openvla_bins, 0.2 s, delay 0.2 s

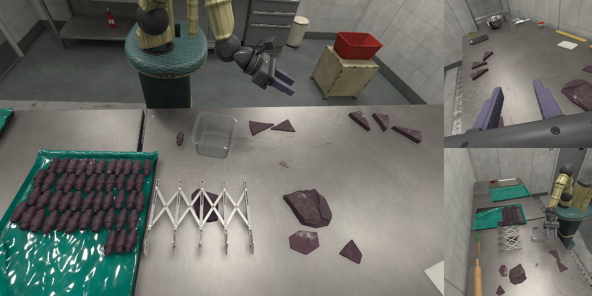R 212 -192 646, 88 43 22, -21 75 -63, 46. Camera 670, 9 -61 -79

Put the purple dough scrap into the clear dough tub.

134 161 147 133 128 149 106
